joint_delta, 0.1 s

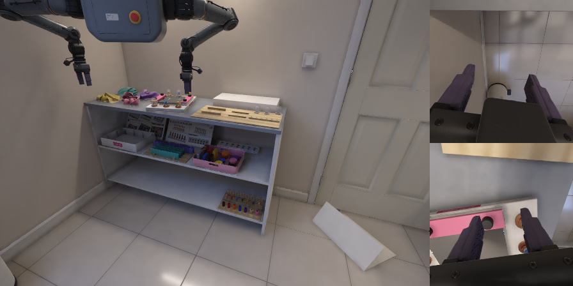R joints 87 48 -125 129 -61 -24 84, 291 -224 946, 0 0 -100, -99 14 0, 55. L joints 84 89 -108 121 -69 -12 87, 301 450 991, 0 0 -100, -53 -85 0, 76. Torso joints 712. Base. Camera -1108 -375 1239, 90 -2 -44, -2 -100 1

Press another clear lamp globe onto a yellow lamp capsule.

R490628513506498497446500 L502501502502496501502500 T498 B500500500
